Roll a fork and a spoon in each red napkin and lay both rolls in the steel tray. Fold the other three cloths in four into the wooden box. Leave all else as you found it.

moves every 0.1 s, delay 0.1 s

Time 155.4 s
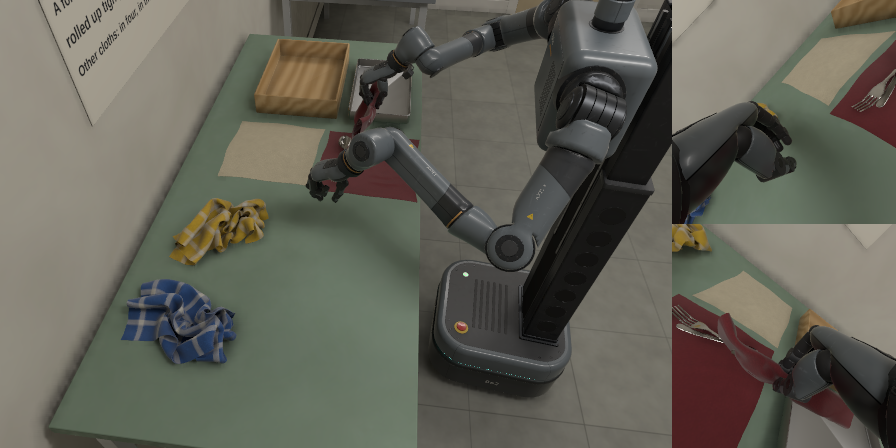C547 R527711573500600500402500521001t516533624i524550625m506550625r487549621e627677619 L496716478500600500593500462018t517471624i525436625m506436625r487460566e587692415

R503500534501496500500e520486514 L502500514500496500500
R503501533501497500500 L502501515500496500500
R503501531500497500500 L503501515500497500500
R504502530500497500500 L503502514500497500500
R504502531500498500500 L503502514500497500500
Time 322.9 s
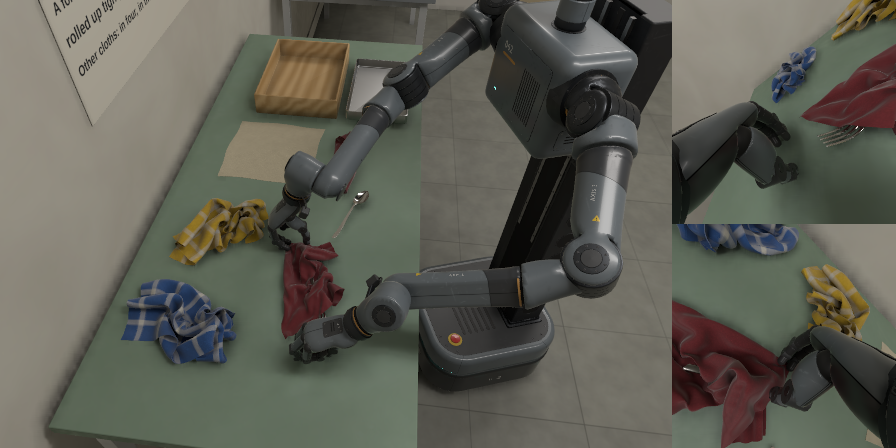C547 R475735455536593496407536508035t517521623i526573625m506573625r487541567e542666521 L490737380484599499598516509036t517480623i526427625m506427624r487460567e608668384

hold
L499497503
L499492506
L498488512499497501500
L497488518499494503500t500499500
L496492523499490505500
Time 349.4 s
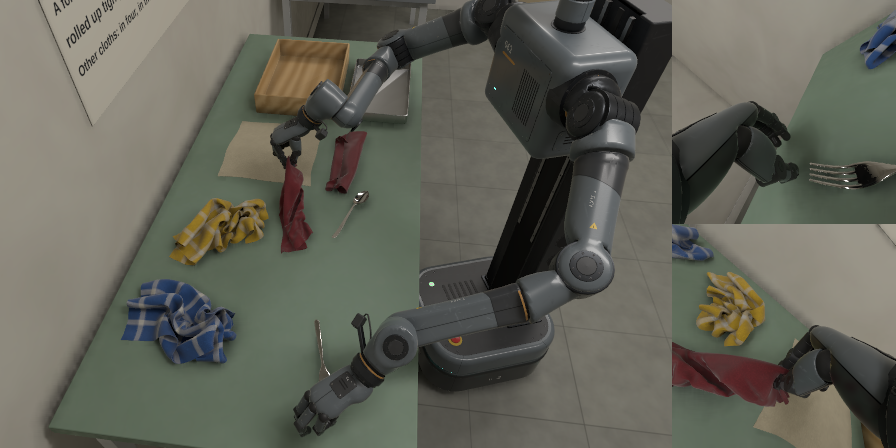C547 R468716507500600500400500508000t516536625i524550625m506547624r486543556e542675582 L492733345477596485581527552037t516480624i526427625m506427624r487460567e608675387

L498485502
L498481502
L498483503
L498487503
L499493501
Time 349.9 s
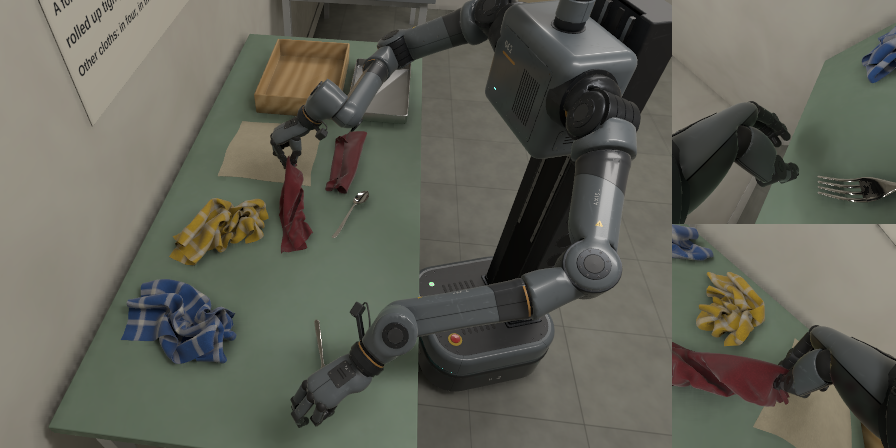C547 R468716507500600500400500508000t516536625i524550625m506547624r486543556e543675582 L491726347477596485581527552037t516480624i526427625m506427624r487460567e609672385

hold
L500500500
hold
hold
hold
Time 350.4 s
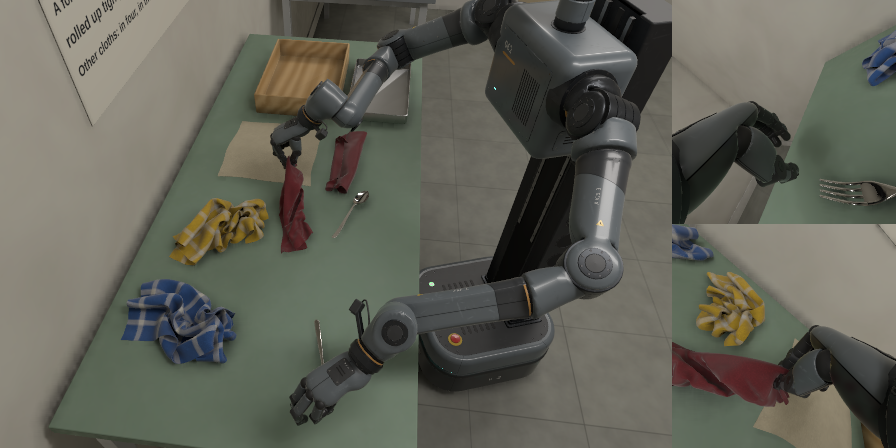C547 R468716507500600500400500508000t516536625i524550625m506547624r486543556e543675582 L491724347477596485581527552037t516480624i526427625m506427624r487460567e609671385

L501499500
hold
L501499500
hold
hold
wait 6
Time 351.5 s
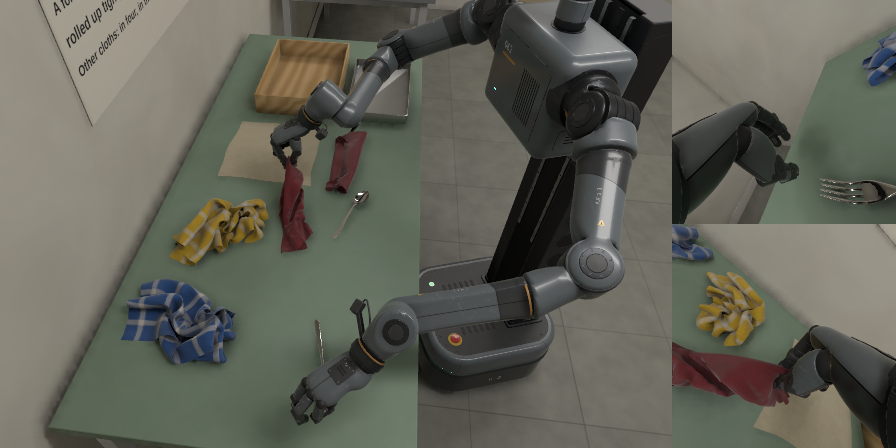C547 R468716507500600500400500508000t516536625i524550625m506547624r486543556e543675582 L491724347477596485581527552037t516480624i526427625m506427624r487460567e609671385

hold
hold
hold
R500493497 L500498503500501500500
R501485492500500501500 L500496505500503499500
R501476487500500502500 L501493507500505499500
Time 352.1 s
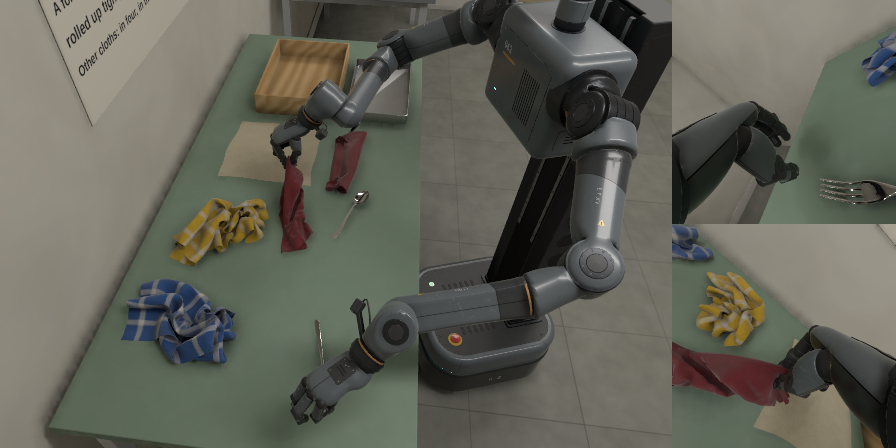C547 R468715507500600500400500508000t516536625i524550625m506547624r486543556e542674582 L491724347477596485581527552037t516480624i526427625m506427624r487460567e609671385

R501471484500500503500 L501491509501506498500
R501468483501500503500e489489488 L501491510501507498500e503485492
R501467482501500503500e488487487 L500490510501507498500
R501468482 L501490511501507498500
R501468482500500502500 L501490511501507498500
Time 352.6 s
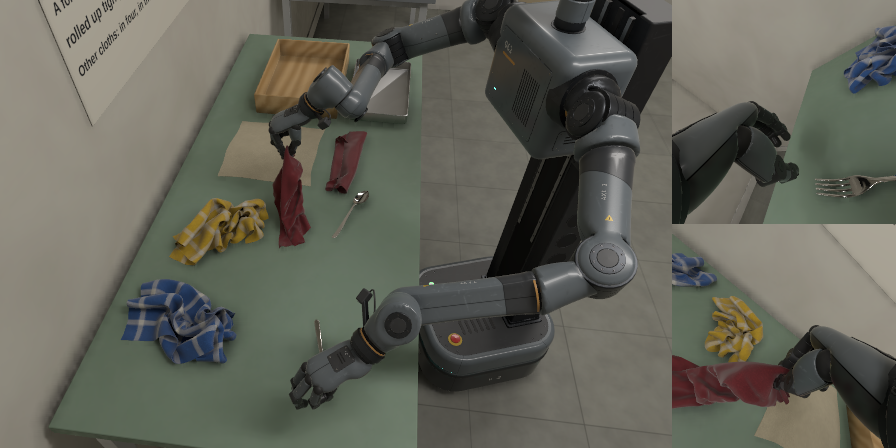C547 R468700499495600501401495509000t516536625i524550625m506547624r486543556e537670576 L491720352478597489587524543037t516480624i526427625m506427624r487460567e611665382

R501468482500500503500 L501491511501507498500
R502468481500500503500 L500491511501507498500
R502469481500500503500 L499492511501507498500
R503470480501500503500 L499493511501506499500
R503470480501500503500e491484481 L498494512501506499500
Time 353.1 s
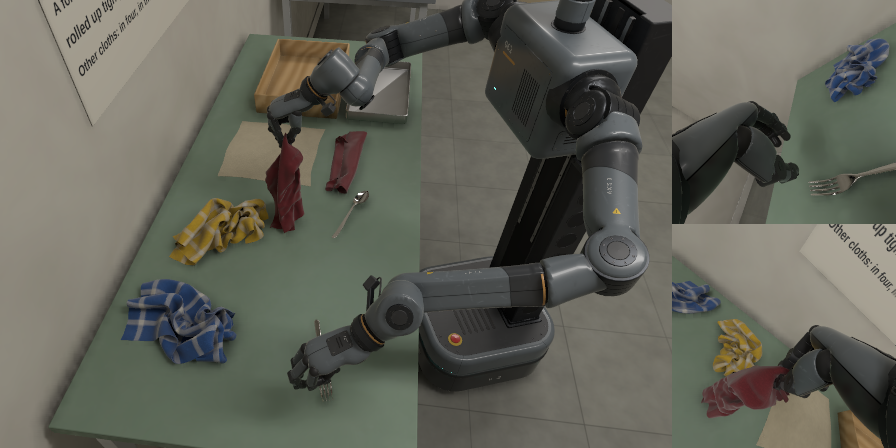C547 R469682488490599501401490508000t516536625i524550625m506547624r486543556e532664566 L491715358481598493593521531037t516480624i526427625m506427624r487460567e612659379

R503470479500500503500e492483481 L498494512501506499500
R503470479500500503500e494485480 L498494512500506499500
R504471479500500503500e495485480 L498494512500506499500
R506474477500500503500e496485480 L498494512500506499500
R508477475500500503500 L499494512500505499500
